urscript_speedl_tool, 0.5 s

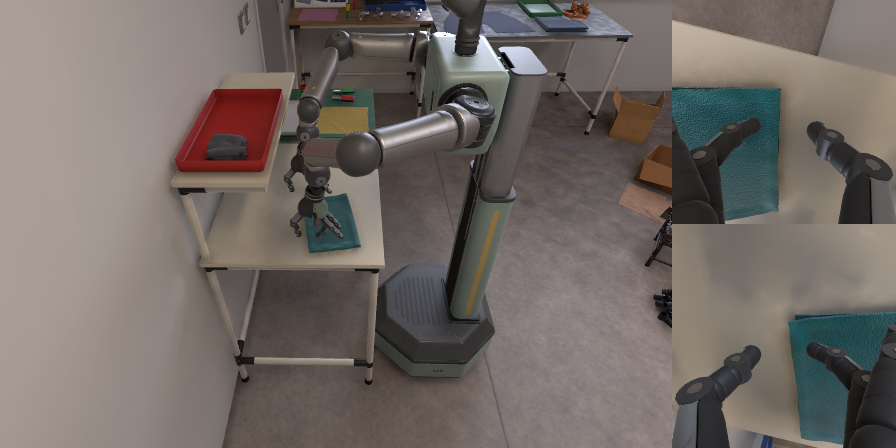R -150 963 1264, -17 98 -2, 98 17 12, 44, tips 0 -32 145, 23 98 134, 0 30 146, -23 102 129. L -110 964 1027, -17 99 -2, -98 -17 -11, 45, tips 0 32 145, 23 -103 129, 0 -30 147, -23 -102 129. Base. Camera 1039, -2 67 74, 100 2 0

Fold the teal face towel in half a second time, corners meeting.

speedl(in_tool([0.000, -0.002, -0.002, 0.00, 0.00, 0.00]), a=5) # right
rq_move(167) # right
set_thumb([0.000, 0.000, 0.000]) # right
set_index([0.000, -0.004, 0.004]) # right
set_middle([0.000, 0.000, 0.000]) # right
set_ring([0.000, 0.000, 0.000]) # right
speedl(in_tool([0.000, 0.001, -0.001, 0.00, 0.00, 0.00]), a=5) # left
rq_move(165) # left
set_thumb([0.000, 0.000, 0.000]) # left
set_index([0.000, 0.000, 0.000]) # left
set_middle([0.000, 0.000, 0.000]) # left
set_ring([0.000, 0.000, 0.000]) # left
set_base([0.000, 0.000, 0.000])
